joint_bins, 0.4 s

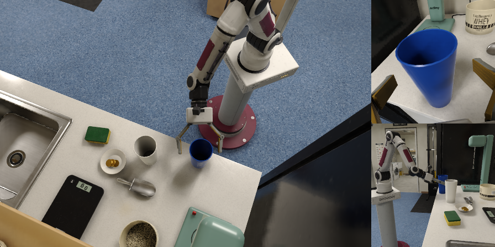R joints 69 26 123 114 48 29, 401 -479 98, 85 -33 -41, -35 -94 3, 144. Camera 632 -640 1064, -35 15 -92, 39 92 0

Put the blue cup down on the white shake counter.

153 89 142 73 127 171 255
